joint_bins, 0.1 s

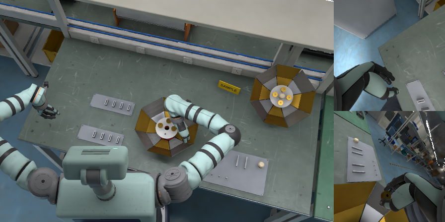R joints 60 61 -70 106 151 -139 -90, 337 -278 161, -1 0 -100, -93 -38 1, 18, tips 13 24 104, 20 54 105, 5 55 105. L joints 96 80 -111 104 -97 78 -70, 429 320 217, -1 -59 -80, 15 -80 59, 16, tips 13 -25 105, 20 -54 105, 6 -54 106. Torso joints 336. Base. Camera -234 -222 1718, 41 1 -91, 0 -100 -1

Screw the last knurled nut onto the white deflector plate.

143 118 109 133 115 132 106 11 128 128 128 128 128 128 128 128 128 127 128 128 128 128 127 128 53 128 128 128 128 128 128 128 128 128 129 128 128 128
